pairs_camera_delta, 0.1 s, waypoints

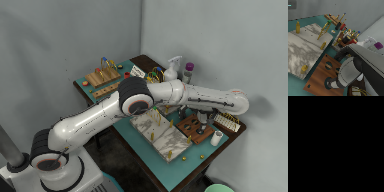R 243 137 991, -5 71 70, -62 -58 54, 94, tips 21 9 177, 34 124 178, 9 124 177, -14 57 93, -30 55 84. Base. Camera 808, 5 -73 -69

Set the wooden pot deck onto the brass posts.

position x=+0 y=+0 z=+0 rotation rx=-0.9 ry=-0.1 rz=-0.1 grip=-5 thumb thumb_x=+0 thumb_y=+5 thumb_z=+0 index index_x=+0 index_y=-2 index_z=+0 middle middle_x=+0 middle_y=-3 middle_z=+0 little little_x=+0 little_y=-1 little_z=+0 | base forward=+0 left=+1 turn_left=+0.0
